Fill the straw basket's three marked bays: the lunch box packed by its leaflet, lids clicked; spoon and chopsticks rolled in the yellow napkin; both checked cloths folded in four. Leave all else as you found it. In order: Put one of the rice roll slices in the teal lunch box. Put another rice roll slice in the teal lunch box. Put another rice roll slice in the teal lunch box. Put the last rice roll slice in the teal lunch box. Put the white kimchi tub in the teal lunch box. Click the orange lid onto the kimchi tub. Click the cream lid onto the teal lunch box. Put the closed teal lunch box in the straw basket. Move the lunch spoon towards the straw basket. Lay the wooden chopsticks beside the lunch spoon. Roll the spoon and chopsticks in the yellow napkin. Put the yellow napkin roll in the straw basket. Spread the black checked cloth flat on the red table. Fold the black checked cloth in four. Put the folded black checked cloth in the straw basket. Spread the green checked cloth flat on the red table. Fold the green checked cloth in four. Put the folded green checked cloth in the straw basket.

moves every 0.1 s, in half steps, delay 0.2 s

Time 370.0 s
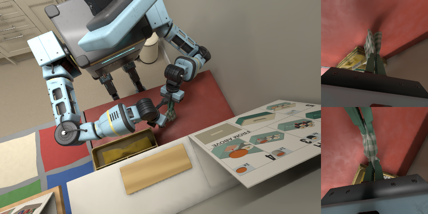C570 R511700298533594495580469448005e421659277 L525700317500586448580469448005e568690397

R468484473489532488500 L488484459489530488500
R464490460483530488500 L478490443485528487500
R462492455483528488500 L472492435481526486500
R462492455481528488500 L472490435479526485500
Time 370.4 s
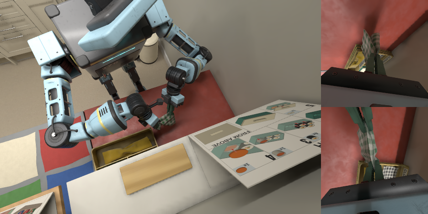C570 R505695293539590479561458433005e414657275 L523696309495583444562458433005e568687393

R462492455481528488500 L473490437481526488500
R462492455481526488500 L473490437481526488500
R460492454481528488500 L474490435479528485500
R460492452483526488500 L472492435481526488500
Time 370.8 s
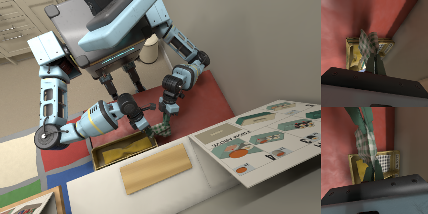C570 R496693283541581458541443429005e406657273 L517694294491575434542443429005e564687386

R468498446484516491500 L476498436484514491500
R477504439485504493500 L478502437485504493500
R478506435487500494500e450500499 L478504435487500494500
R478504435487500494500 L478504435487498494500
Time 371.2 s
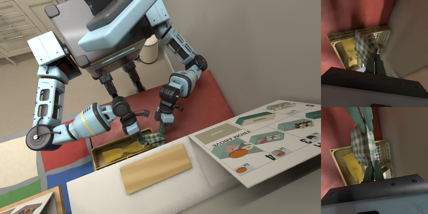C570 R488693272539571442526431433005e398658272 L511693280487567427526431432005e560686379

R480502435487498494500 L478504435487498496500
R480504435489498495500 L478504435487498496500
R478504435487498494500 L478504435487498494500
R482506436487500494500 L480504435487498494500
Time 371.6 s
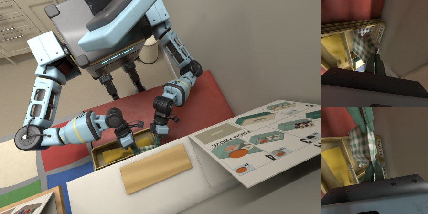C570 R484693257543564436523424440005e387658272 L506694265489560421523424439005e552687370

R497510441 L497508441490498497500
R515512444496500499500 L515514444
R523516446 L523516444496500499500
R523516446498500499500e518502497 L523514446
